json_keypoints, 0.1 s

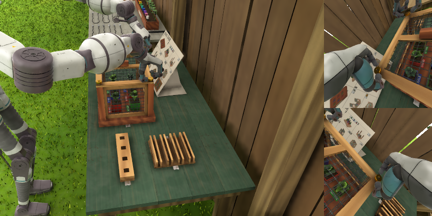R 789 -185 250, -1 -1 -100, 94 35 -1, 17, tips 24 32 133, 25 85 135, 9 54 92. L 791 174 250, 0 0 -100, -78 63 0, 18, tips 24 -31 133, 26 -85 135, 9 -54 92. Base. Camera 576 -1374 939, 18 80 -58, 98 -20 3
{"right": {"points": [790.1, -184.5, 370.1, 771.7, -192.0, 250.2, 806.6, -178.8, 249.9], "thumb": [23.8, 31.6, 132.9], "index": [25.5, 84.6, 135.2], "middle": [8.9, 54.1, 91.6]}, "left": {"points": [791.0, 173.5, 370.2, 776.0, 185.3, 250.2, 805.2, 161.7, 250.1], "thumb": [24.3, -31.5, 133.2], "index": [25.7, -84.6, 135.0], "middle": [8.8, -54.4, 91.8]}, "base": [0.0, 0.0, 0.000]}

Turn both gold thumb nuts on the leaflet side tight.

{"right": {"points": [791.9, -185.5, 371.1, 775.9, -195.3, 251.1, 806.1, -173.2, 251.1], "thumb": [23.9, 31.6, 132.7], "index": [25.1, 84.2, 135.1], "middle": [8.9, 54.0, 92.0]}, "left": {"points": [789.7, 174.1, 370.2, 771.8, 181.6, 250.2, 806.8, 166.4, 250.1], "thumb": [24.4, -31.5, 133.2], "index": [25.9, -84.7, 135.3], "middle": [8.8, -54.5, 93.0]}}
